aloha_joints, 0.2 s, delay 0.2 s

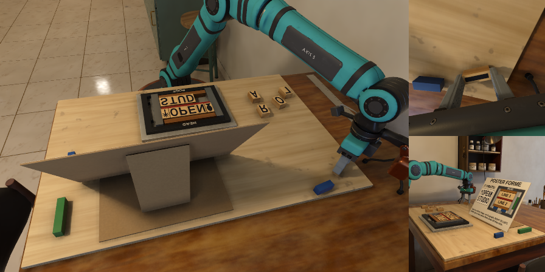R joints -40 31 69 0 79 -7, 747 581 43, 0 0 -100, -73 68 0, 47. Camera 1215 202 593, -70 -2 -71, -6 100 3
[-0.703, 0.545, 1.205, -0.005, 1.386, -0.121, 0.42]

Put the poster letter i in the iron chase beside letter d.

[-0.695, 0.505, 1.192, 0.000, 1.440, -0.051, 0.29]
